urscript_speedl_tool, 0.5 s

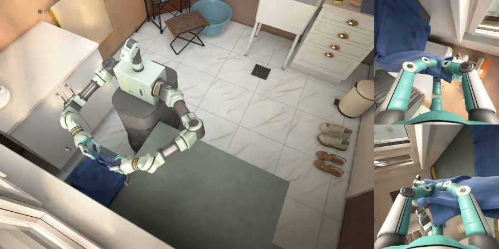R -475 1134 450, 61 30 -73, 32 75 58, 4, tips 0 -11 145, 10 1 143, -5 8 142. L -381 1135 398, -89 44 9, -41 -71 -58, 3, tips 0 10 144, 9 -2 142, -9 -4 143. Base. Camera 2183, 0 87 49, 100 0 0

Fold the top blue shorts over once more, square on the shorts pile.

speedl(in_tool([0.073, -0.020, 0.040, -0.04, 0.04, 0.21]), a=5) # right
rq_move(215) # right
set_thumb([0.000, 0.000, 0.000]) # right
set_index([0.000, 0.000, 0.000]) # right
set_middle([0.000, 0.000, 0.000]) # right
speedl(in_tool([0.070, 0.025, 0.044, 0.01, 0.02, -0.23]), a=5) # left
rq_move(221) # left
set_thumb([0.000, 0.000, 0.000]) # left
set_index([0.000, 0.000, 0.000]) # left
set_middle([0.000, 0.000, 0.000]) # left
set_base([0.000, 0.000, 0.000])
